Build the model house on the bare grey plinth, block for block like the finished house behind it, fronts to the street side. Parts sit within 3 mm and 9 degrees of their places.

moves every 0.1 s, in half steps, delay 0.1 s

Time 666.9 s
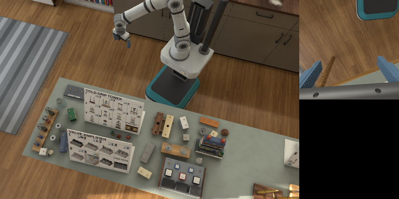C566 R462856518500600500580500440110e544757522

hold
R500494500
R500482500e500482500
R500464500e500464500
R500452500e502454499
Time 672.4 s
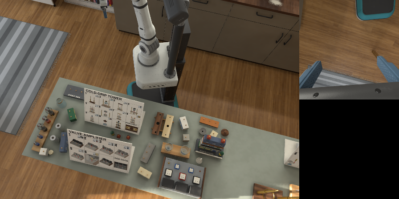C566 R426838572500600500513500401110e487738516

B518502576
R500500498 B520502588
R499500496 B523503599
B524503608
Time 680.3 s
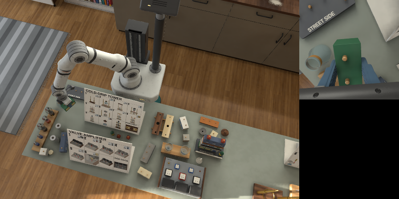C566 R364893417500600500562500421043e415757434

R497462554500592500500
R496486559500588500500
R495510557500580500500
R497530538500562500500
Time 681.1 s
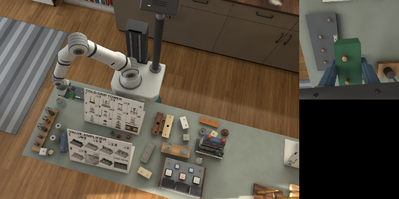C566 R363894433500600500474500403043e413758442

hold
R499500515
R498500533
R497502556
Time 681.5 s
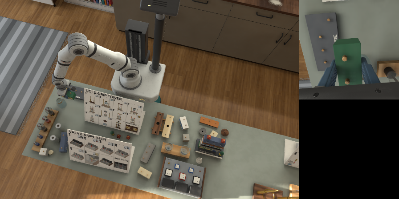C566 R363894436500600500474500403043e413758444

R497506573
R497518579
R495534573
R496556550502502500500
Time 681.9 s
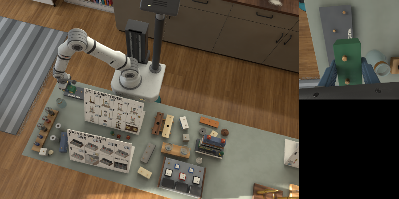C566 R362896450500600499474499403043e409760452

R498572527
R500570510
R501556504
R500538500
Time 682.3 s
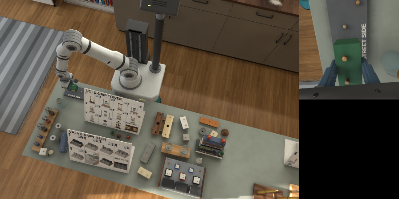C566 R362912455500600500473500404043e400769455

R500524500
R502516500
R502514500
R500514500
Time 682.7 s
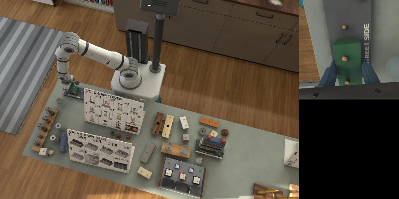C566 R362916455500600500473500404043e397773455

R502512500
R502506500
hold
hold
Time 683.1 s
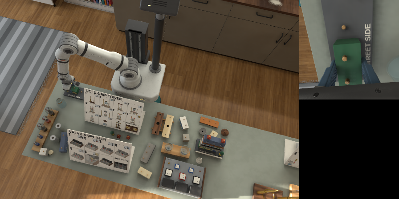C566 R362918455500600500473500404043e396774455

R502502500500500500515
hold
hold
hold
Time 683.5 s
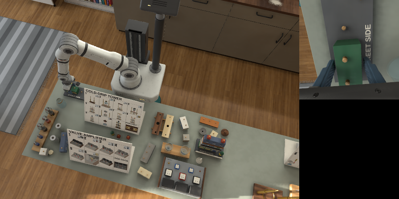C566 R362918455500600500473500404058e396774455

hold
hold
R498478500
R499452496
R503426479498496500500
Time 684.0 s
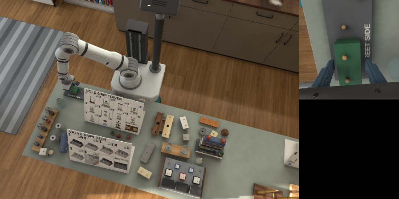C566 R362914455500600500473500404058e399770454

R506416455500494498500
R508428422500492498500
R513454392499490496497
R515476377499488496500
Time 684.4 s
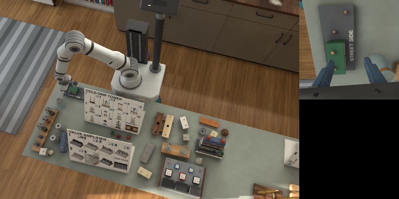C566 R364899440501600500479500402055e409761445

R516490373499486496500
R522500371499484494500
R529506374499484494500
R545510380497482497500
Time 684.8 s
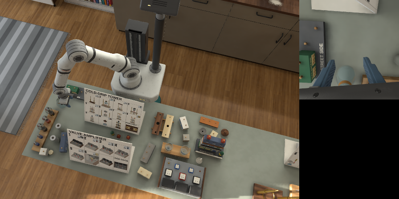C566 R370898409505600500491501400055e412761430

R563510388497482497500
R580508398499482494500
R593510409499482494500
R604510421499484494500
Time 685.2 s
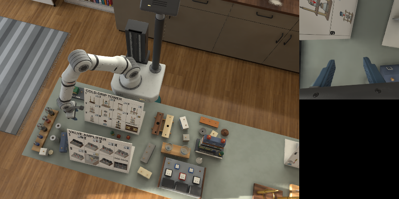C566 R388900389508600501505500400055e419761416

R611508432499484496500
R615508441499484496500
R619508448499484494500
R623508456501486494500
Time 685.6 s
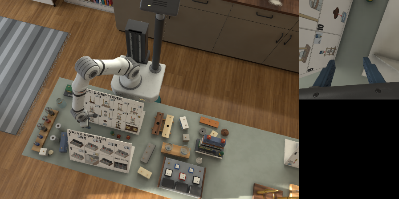C566 R410902378510599502515500401055e430760405

R624508460501486496500
R621508464499488496500
R614508470499490496500
R589506478499494496500
